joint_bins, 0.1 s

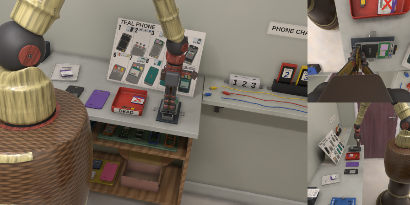R joints 37 33 37 81 0 28 -128, 502 -349 58, 0 -1 -100, 100 3 0, 0. Torso joints 373. Base. Camera -696 -459 831, 84 12 -53, 20 -98 9

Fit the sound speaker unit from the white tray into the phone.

128 130 128 127 128 128 128 0 128 128 128 128
